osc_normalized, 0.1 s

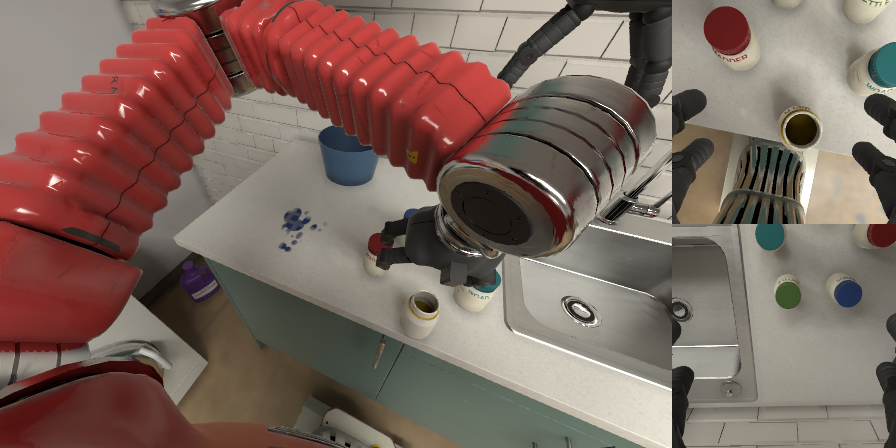R 528 -90 365, 0 0 -100, 0 100 0, 126, tips 18 -74 147, 18 74 147, -18 74 147, -18 -74 147. L 356 3 188, 43 8 -90, 18 -98 0, 101, tips 18 59 147, 18 -58 147, -18 -58 147, -18 58 147. Camera 103 34 474, 65 29 -70, 41 -91 0

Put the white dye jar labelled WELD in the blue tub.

[0.000, 0.000, 0.000, 0.000, 0.000, 0.000, -1.00, 0.000, 0.000, 0.000, 0.000, 0.000, 0.000, 0.000, 0.000, 0.000, 0.000, 0.000, 0.000, -0.009, -0.030, -0.046, 0.000, 0.000, 0.000, -0.38, 0.000, -0.014, 0.000, 0.000, 0.021, 0.000, 0.000, 0.021, 0.000, 0.000, -0.021, 0.000]
